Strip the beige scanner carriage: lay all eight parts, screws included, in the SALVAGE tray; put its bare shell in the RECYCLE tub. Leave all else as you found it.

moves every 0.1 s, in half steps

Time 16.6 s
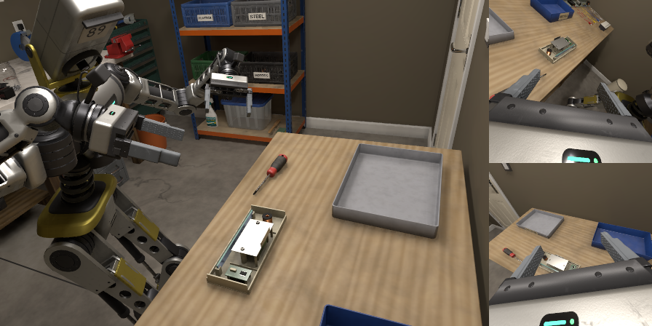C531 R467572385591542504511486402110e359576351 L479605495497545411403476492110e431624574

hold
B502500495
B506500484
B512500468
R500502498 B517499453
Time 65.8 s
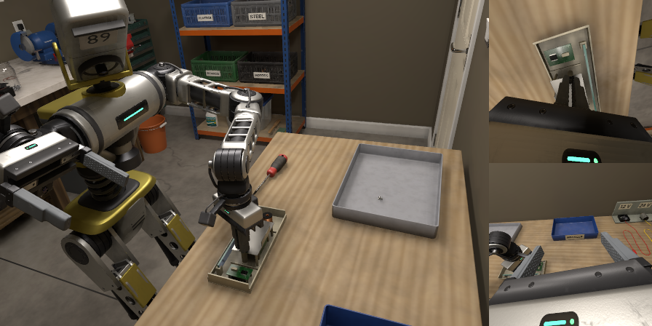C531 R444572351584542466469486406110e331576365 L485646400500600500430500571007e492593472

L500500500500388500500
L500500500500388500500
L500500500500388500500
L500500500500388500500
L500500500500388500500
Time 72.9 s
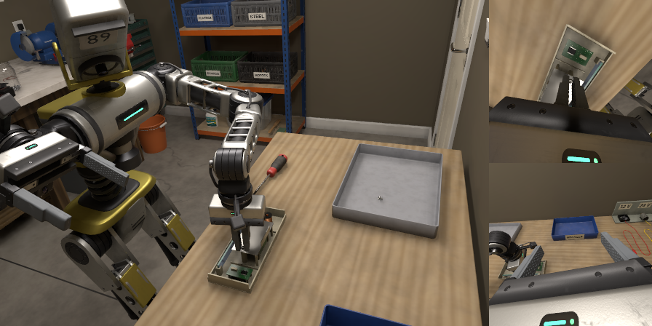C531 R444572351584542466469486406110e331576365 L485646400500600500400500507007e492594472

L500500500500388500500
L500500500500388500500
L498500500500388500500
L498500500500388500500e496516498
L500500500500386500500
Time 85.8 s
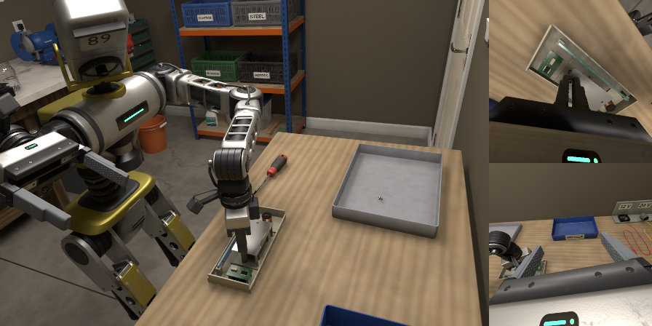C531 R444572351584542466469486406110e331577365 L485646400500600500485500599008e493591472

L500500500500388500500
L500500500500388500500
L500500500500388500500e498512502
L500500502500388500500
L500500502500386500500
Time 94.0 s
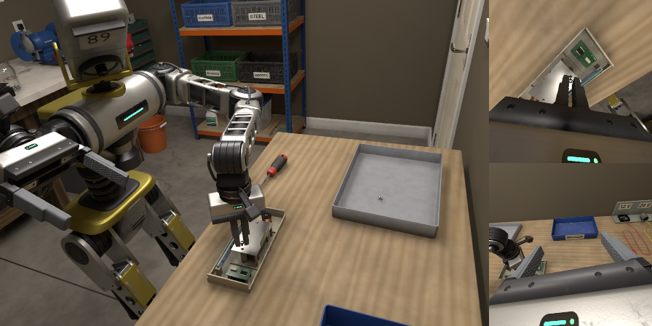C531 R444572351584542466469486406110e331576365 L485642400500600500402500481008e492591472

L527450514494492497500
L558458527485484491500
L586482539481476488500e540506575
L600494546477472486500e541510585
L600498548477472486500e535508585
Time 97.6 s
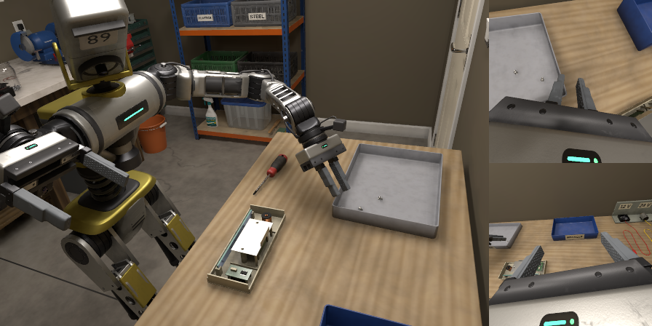C531 R444572351584542466469486406110e331576365 L544634427536576446417500445024e504598526

L439502471500536500500
L439502469498536500500
L441500469498536500500
L441500471498536500500
L439500471500536500500
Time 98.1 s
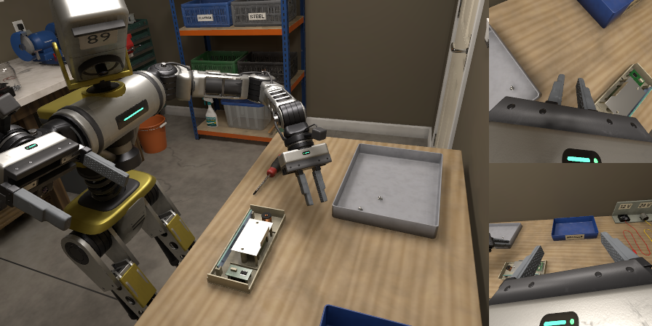C531 R444572351584542466469486406110e331576366 L528634419516575436403500475024e504600525

L440500473500536500500
L440500473498536500500
L440500473498536500500
L440500473500536500500
L440500475500536500500
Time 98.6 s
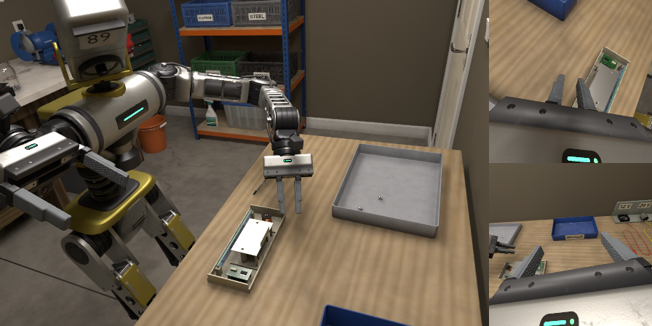C531 R444572351584542466469486406110e331576366 L512634412494575434400500509024e504601519

L440500475500536500500
L442502475498536500500
L452510480498530502500
L465516485500522502500
L481512492500512500500
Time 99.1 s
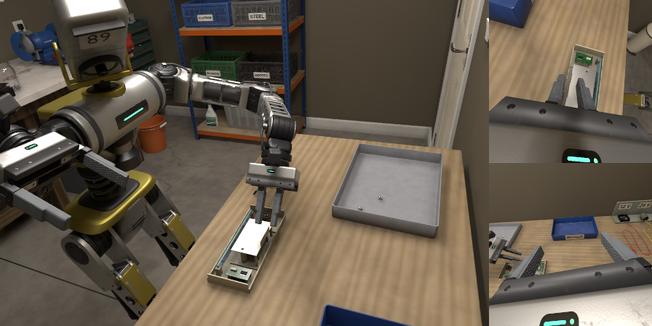C531 R444572351584542466469486406110e331576365 L498636406475574438407500537024e504604511

hold
hold
hold
L500516500
L498530500
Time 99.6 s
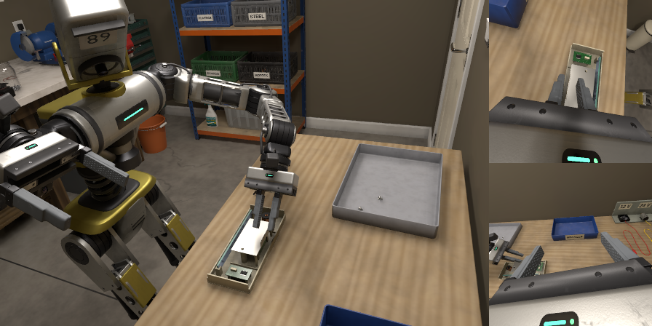C531 R444572351584542466469486406110e331576366 L497639406474574438408500539024e504605511

L500534500500502500500
L500526500
L500518500
hold
hold
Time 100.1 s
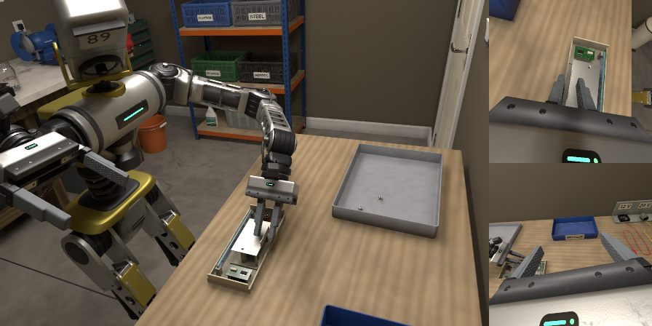C531 R444572351584542466469486406110e331576366 L497644406473574438408500540024e503608511

L500500500500500500476
hold
hold
hold
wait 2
L500494502
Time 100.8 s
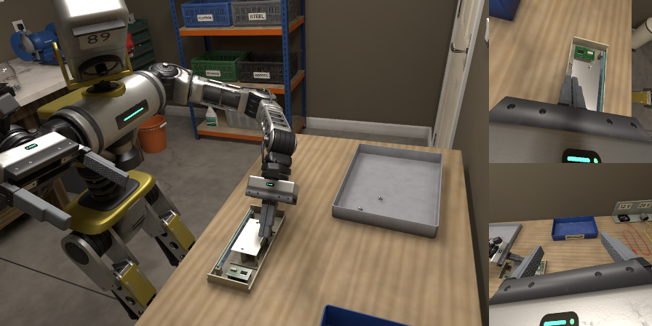C531 R444572351584542466469486406110e331576366 L497644406473574438408500540000e503608511

L500486502
L500474500
L500466498
L500474500
hold
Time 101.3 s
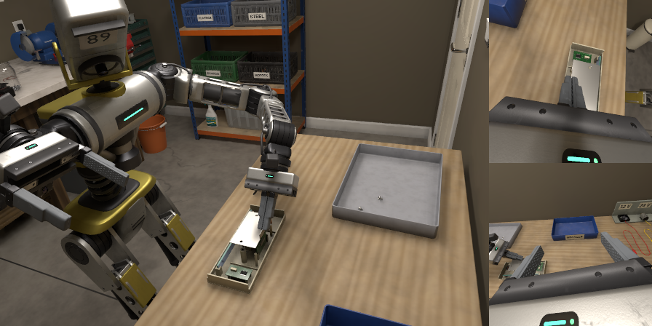C531 R444572351584542466469486406110e331576366 L497638406473574438408500540000e503605511

hold
hold
R513518513500488502500 L517482511500494500500
R526538528500474506500 L536468523500486500500
R535548537501468508500 L564474541500478500500
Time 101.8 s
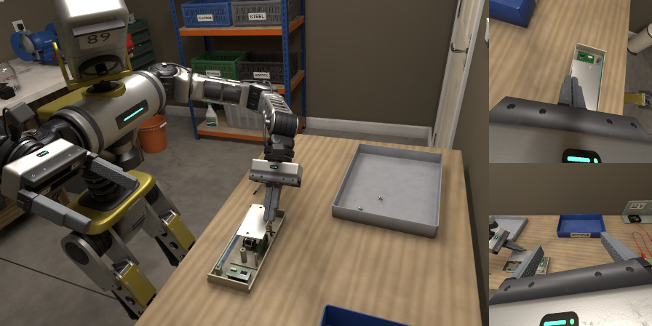C531 R448577355587544477481486403110e332576364 L503634409478574437406500533000e504603514

R535552539501466508500 L583492555500470500500
R538554541501464508500 L595498562500466500500
R535552539501464508500 L596500564500466500500
R535552539501464508500 L596502564500466500500
R533554539501464508500 L594502565500466502500
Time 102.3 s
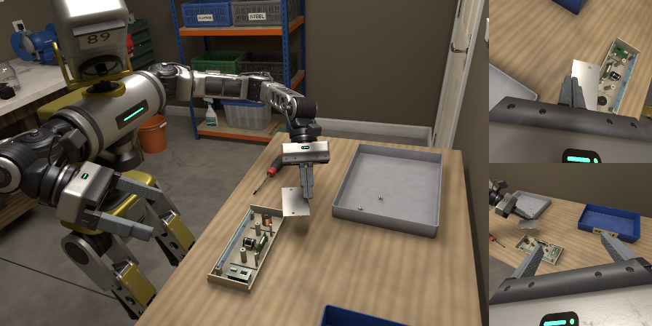C531 R457591366586551506515486402110e339577357 L528634426498574433400500503000e503601529

R533554539501466508500 L596500566500466500500
R533552539501466508500 L596498566500466500500
R533552539501464508500 L594500567500466500500
R531554538501464508500 L594500565500466500500
R531554538501466508500 L596500566500466500500e497486518
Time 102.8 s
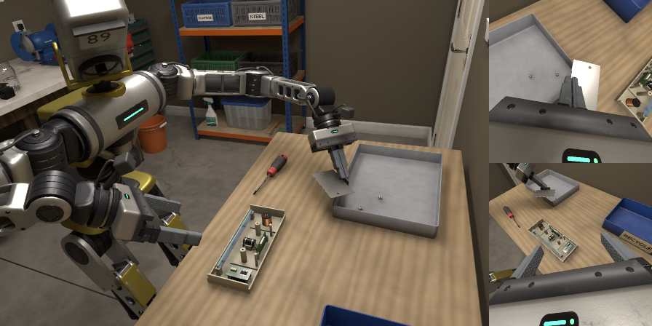C531 R466605376576556533547489412110e352580347 L553634444519574436404500471000e501600538

R531552540501466508500 L596498566500466500500
R531552538501464508500 L594498569502466500500
R529552538501464508500 L594498567502466500500
R529552538500464506500 L594500567500466500500
R529552536499466508500 L592504567500466498500
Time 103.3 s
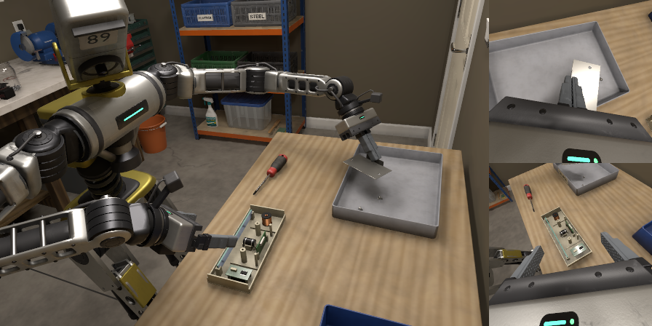C531 R475620387556561556574494433110e371587340 L579634463538575445418499443000e502597538

R529552536499466508500 L583522563500468498500
R529552536501466508500e580526493 L571542552500474500500
R529556536501466508500 L543568531500484500500
R527558532500468506500 L517578511
R518560521500478504500 L502566500
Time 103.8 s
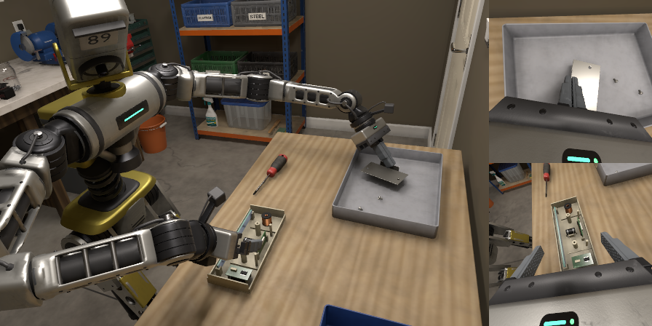C531 R482635396532564570591499459110e393595339 L591649472546575452428500430000e502601532

R509552509500488502500 L500542498
R502530504 L498520498
L498508500500500500518
hold
hold
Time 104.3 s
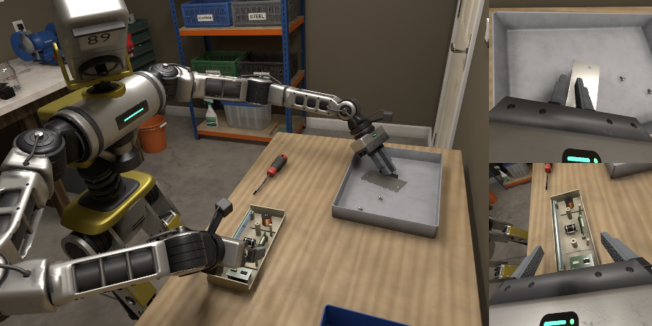C531 R483640397530564571592500462110e397598340 L591653472546574452428500430018e502604531

L500502500
hold
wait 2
R498520498 L500472500
R498540496 L498442498
R498550498500500502500 L487418493500504498500
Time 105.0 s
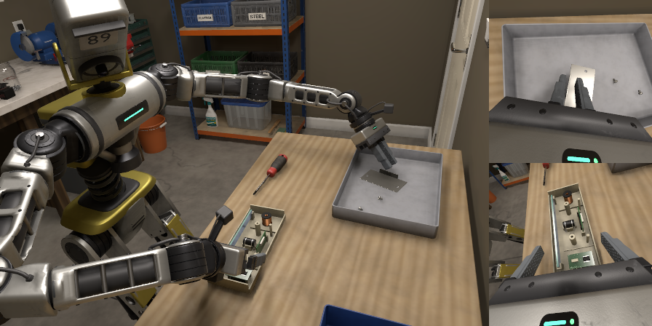C531 R482646396530564571592500462110e397600340 L591645471546574452428500431018e502602533

R500546500 L469418485500510500500
R500538500 L441442469500518500500
R500528498 L418474453500524500495
R500518500 L403496446500528502500
R500508500 L401500446500530502500
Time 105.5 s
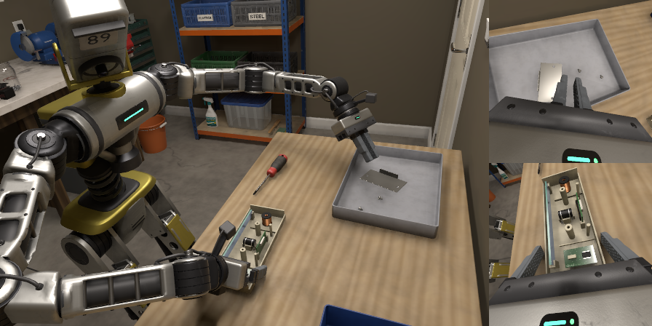C531 R482654396529564571592501462110e398603341 L572634461536574444416500446013e500598541

L401502446498532500500
R500500500500500500460 L399502446498532500500
R500500500500500500460 L399502446500530502500e497502506
R500500500500500500460 L401500448500530502500e500498500
R500500500500500500490 L401500446498530500500e502500496
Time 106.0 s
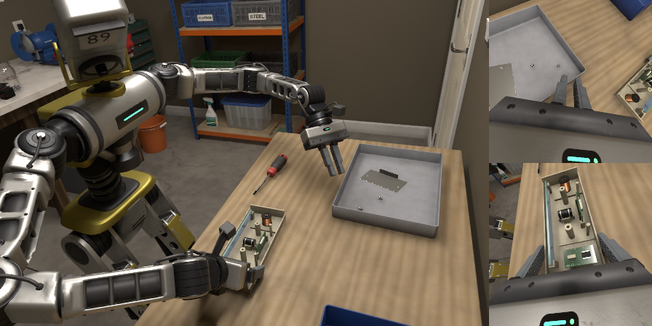C531 R482654396529564571592501462099e398603341 L545634447519574436404500471013e499598545

R500500500500500500490 L401502446498530500500
R500500500500500500490 L401502448500530500500
R500502500 L402500450500530500500
R500508500 L399500448500530502500
R500516500 L401500448500530502500
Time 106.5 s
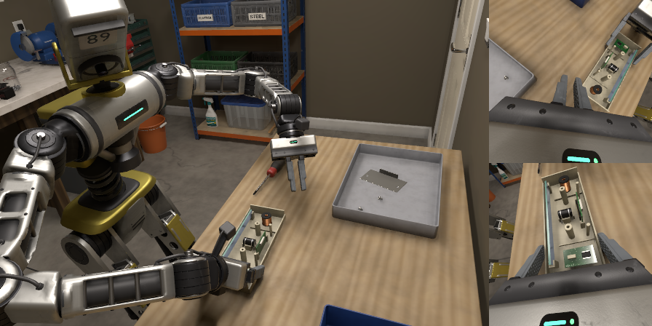C531 R482654396529564571592501462099e398603341 L518634432501574432400500499013e500600540

R500518500 L401500448500530500500
L402502450498530500500
R500518500498500500500 L404502450498530502500
L404502450500530502500
L404504450500530500500
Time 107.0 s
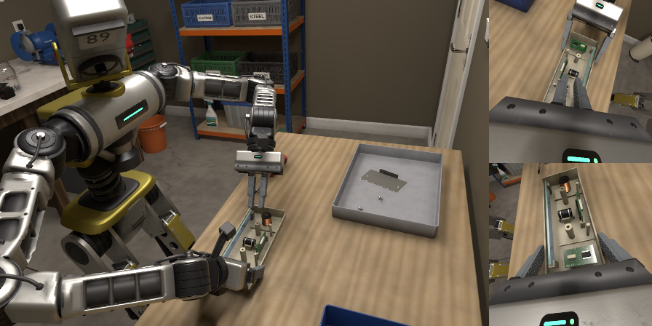C531 R482654396529564571592501462099e398604341 L491635419482573434404500526013e503603528

L412510453500528500500
L437526467500520500500
L468536483500510500500
L490526495
L500510498
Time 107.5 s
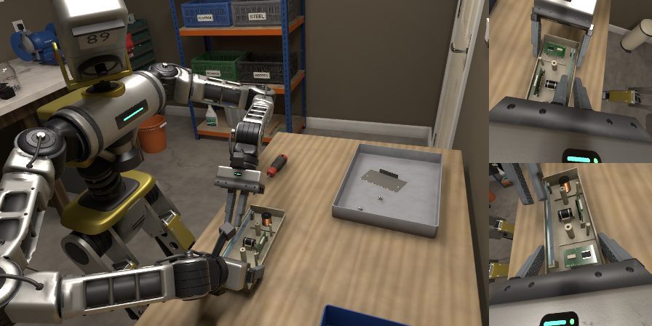C531 R482654396529564571592501462099e398604341 L480640413474573437408500538013e503607519

hold
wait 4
L504502498
hold
hold
hold
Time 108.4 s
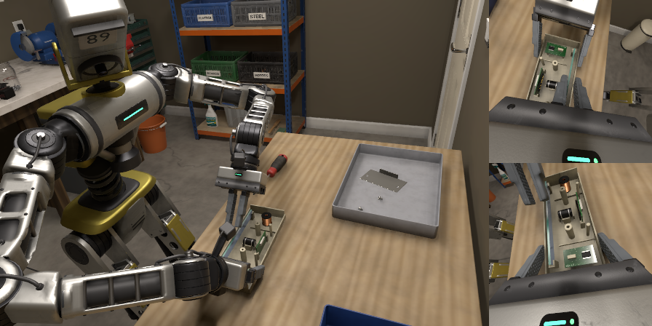C531 R482654396529564571592501462099e398604341 L480641413474573437407500538013e503607519

L502524500
L502544502e495514506
L502548502e495514506
L502536500
L502524500
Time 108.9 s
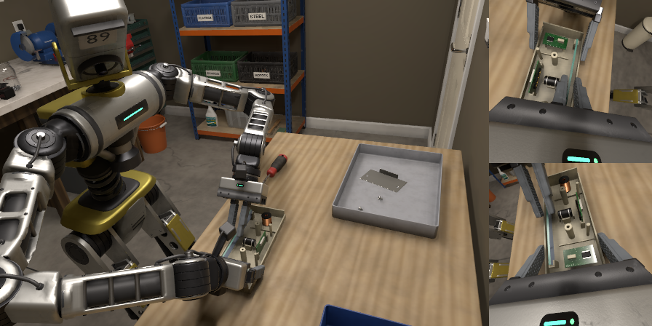C531 R482654396529564571592501462099e398604341 L480649413474573437407500538013e501611520

hold
hold
L502502500500500500487
hold
hold
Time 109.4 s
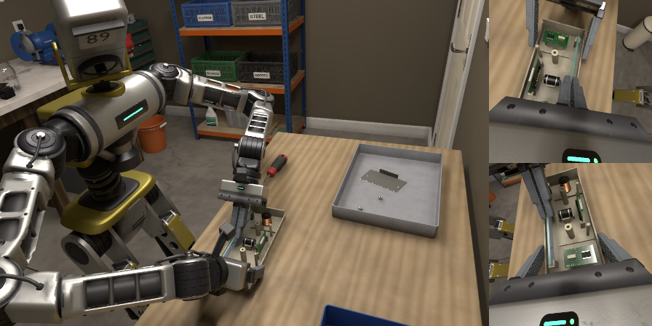C531 R482654396529564571592500462099e398604341 L480650413474573437408501538003e501611520

hold
hold
L500502500500500502500
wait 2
L500496500
L500488500
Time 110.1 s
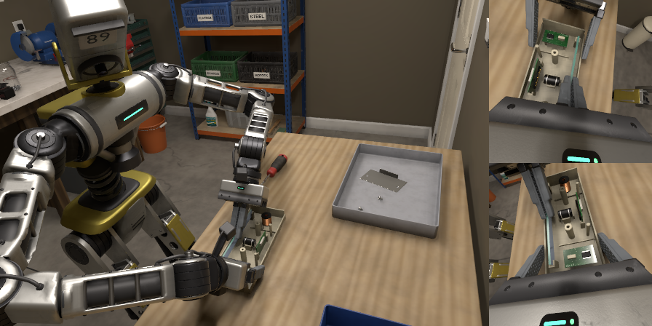C531 R482654396529564571592501462099e398604341 L480650413474573437408500538003e501611520

L500474500
L502468498
L502466498
L502470498
L502482500
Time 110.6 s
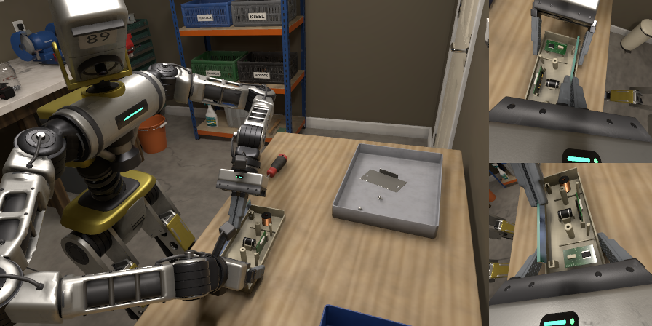C531 R482654396529564571592500462099e398604341 L480642413474573437407500538003e503608519

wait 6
L500502498
hold
hold
hold
L512484519
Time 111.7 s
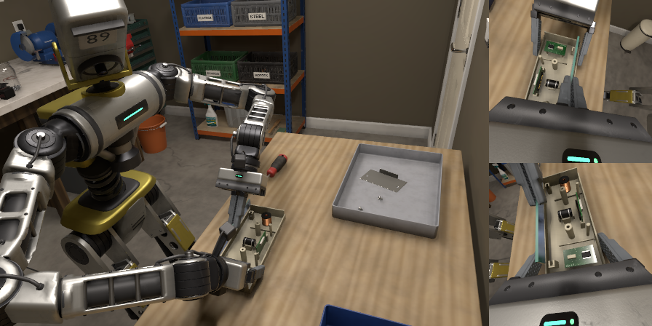C531 R482654396529564571592501462099e398604341 L480642414474573437408500538003e503607519

L525466538500498500500
L552460546500490500500
L576466540500480500500
L592480526500470500500
L599496514500464500500
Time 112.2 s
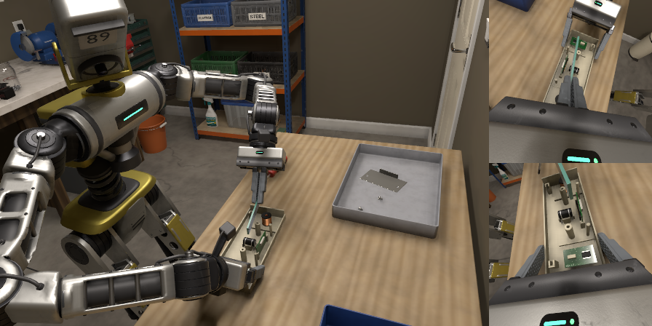C531 R482654396529564571592500462099e398604341 L498633424485573433402500522003e502602531

L603502508500464500500
L603502508500464500500
L603500508500462500500
L601500508500462500500
L601500510500464500500
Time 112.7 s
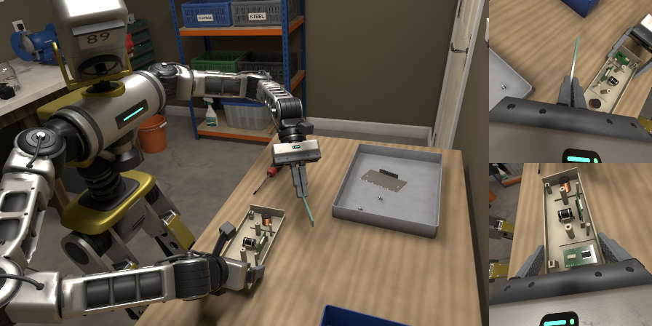C531 R483654396529564571592500462099e398604341 L525634426508573432401499487002e502601533

L601502510500464500500e505488490
L601502510502462498500
L601502510502462498500
L601500510500464500500
L601500512500464500500
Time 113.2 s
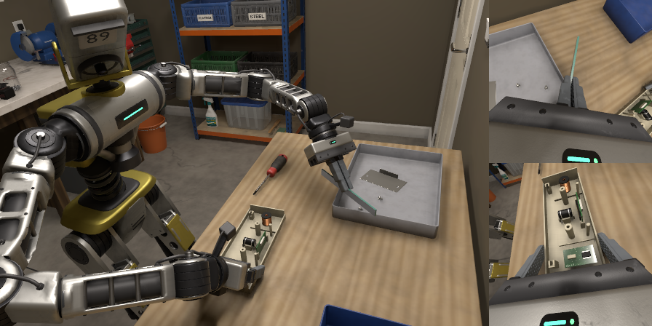C531 R483654396529564571592500462099e398603341 L552633429530573439411500455002e504599528

L599502512500464500500
L597506512500464498500
L591526511500466498500
L575552508500472500500
L545574504500484500500
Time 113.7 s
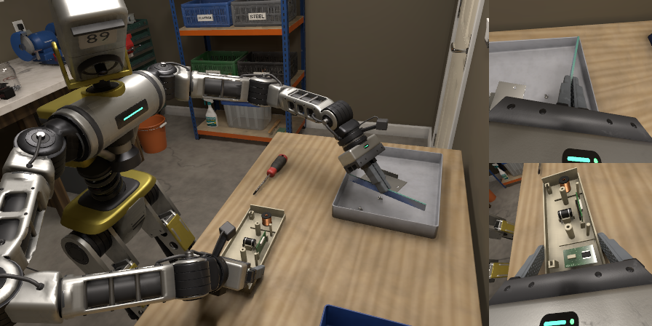C531 R483654396529564571592500462099e398603341 L575640433546573450427499431002e505599517

L516580501
L502564500
L500542498
L500522498
L500512498500500500514
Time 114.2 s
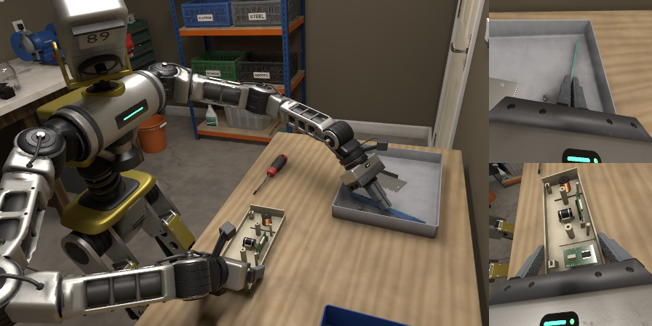C531 R483654396529564571592500462099e398603341 L576652433547573451428500431005e503605514

hold
hold
hold
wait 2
L502472500
L498440498
